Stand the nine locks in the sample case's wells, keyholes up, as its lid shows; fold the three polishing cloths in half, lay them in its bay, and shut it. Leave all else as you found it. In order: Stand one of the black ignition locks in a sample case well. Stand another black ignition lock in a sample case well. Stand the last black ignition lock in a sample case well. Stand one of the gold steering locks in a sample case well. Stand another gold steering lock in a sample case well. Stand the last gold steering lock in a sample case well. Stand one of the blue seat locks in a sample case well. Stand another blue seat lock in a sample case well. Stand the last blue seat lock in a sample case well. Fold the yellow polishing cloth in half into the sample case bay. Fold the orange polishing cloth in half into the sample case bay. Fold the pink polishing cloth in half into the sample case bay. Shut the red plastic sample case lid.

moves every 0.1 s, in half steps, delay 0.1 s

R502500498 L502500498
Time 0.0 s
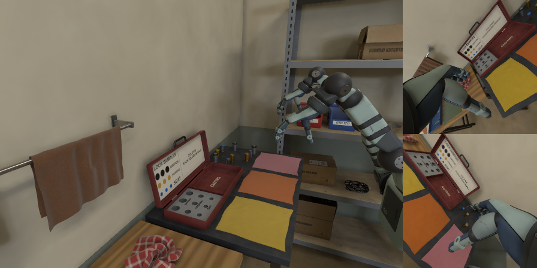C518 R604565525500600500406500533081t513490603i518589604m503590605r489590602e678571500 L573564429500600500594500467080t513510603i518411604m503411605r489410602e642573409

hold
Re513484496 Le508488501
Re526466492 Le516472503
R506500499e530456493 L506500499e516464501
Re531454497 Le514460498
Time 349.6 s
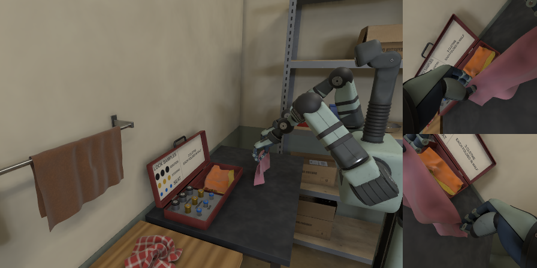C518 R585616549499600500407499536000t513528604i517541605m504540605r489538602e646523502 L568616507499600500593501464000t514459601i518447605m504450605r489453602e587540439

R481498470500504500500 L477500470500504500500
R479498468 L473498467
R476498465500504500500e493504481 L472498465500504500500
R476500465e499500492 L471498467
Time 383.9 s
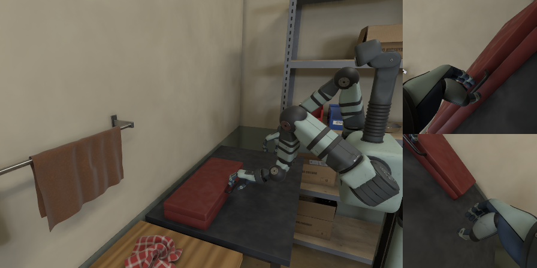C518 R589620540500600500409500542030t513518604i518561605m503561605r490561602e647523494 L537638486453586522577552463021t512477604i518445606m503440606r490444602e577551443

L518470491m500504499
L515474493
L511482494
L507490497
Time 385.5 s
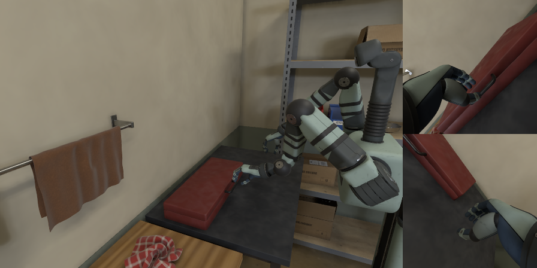C518 R589619540500600500409500542030t513518604i518561605m503561605r490561602e647523494 L541631485453586522577552463019t512477604i518445606m503444605r490444602e581545440

R504496501t500492500i500507500m500507500r500507500 L505490497500500498500t500508500i500492500m500493500r500492500
R504496503t500490500i500510500m500510500r500510500e496504497 L507484493501500496500t500510500i500489500m500490500r500490500
R506494503t500488500i500511500m500511500r500511500e493504493 L510476490499500496500t501512500i500489500m500489500r500489500
R505492505t500488500i500511500m500511500r500512500e495502495 L513468484497500495500t501512500i500489500m500488500r500489500
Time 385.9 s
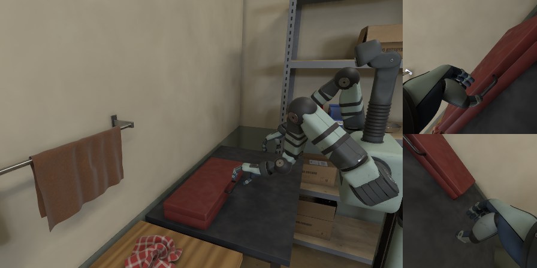C518 R589619540500600500409500542046t513510605i518569605m503569605r490569602e647523493 L541629484455587522578550463035t512485604i518436605m503437605r490436602e582543438

R507490507t500489500i500510500m500510500r500510500e494502497 L516464478497500493500t500512500i500489500m500488500r500488500
R508490510e495502495 L515462470495500491500t500512500i500488500m500488500r500488500e500470431
R508488510e496502497 L513458462494500487500
R508488510e496502497 L508462453493498483500
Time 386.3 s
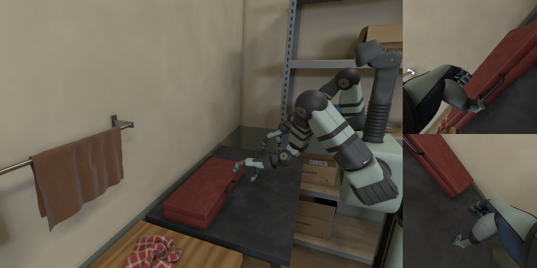C518 R591617542500600500409500542069t512498605i518580606m503580605r489580602e646523492 L544621479460590519581544462064t513499604i518422605m503422605r489421602e583536427

R510486512e496502499 L507464446493500483500
R510488512e498500500 L507468446493502483500
R510488512e498500502 L507472448493500485500
R508490512e498500502 L504476454492500486500
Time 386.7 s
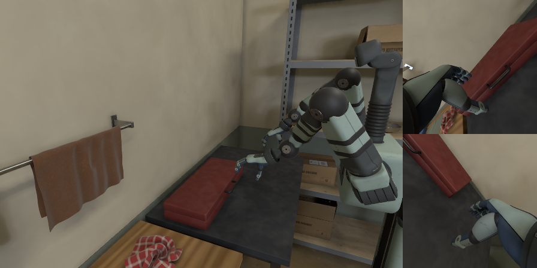C518 R593615545500600500409500542070t512498604i518580605m503580605r489581602e646523491 L546614467472595514586531460070t513502604i518419605m503419605r489419602e583532403

R507490509e500500502 L503478460494500487500
R507492507e500500502 L504480464496500489500e498516439
R507492507e500500502 L503484470495500491500e488522451
R505494505 L502486476497500493500e490522464
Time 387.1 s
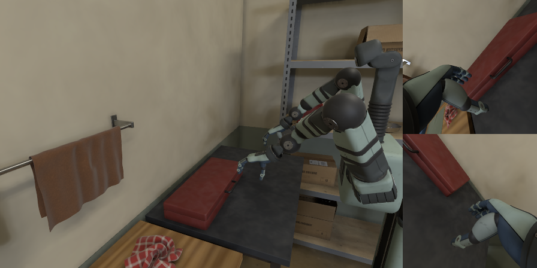C518 R594613547500600500409500542070t512498604i518580605m503580605r489581602e647523491 L547609458480598510588522458070t513502604i518419605m503419605r489419602e584533387

R503496505 L503490482497500495500e493516472
L502492486e491514482
R506498503 L503494492498498498500e490512490
L503498496e494506497
